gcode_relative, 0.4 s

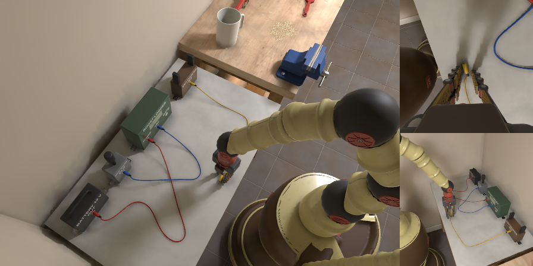R 397 97 20, -1 -1 -100, 100 1 -1, 27. Base. Camera 235 444 1087, 29 -36 -89, -76 -65 1

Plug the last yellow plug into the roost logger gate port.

G91 G1 X0.1 Y0.4 Z-0.8 A0.0 B-0.1 C0.0 S17.2
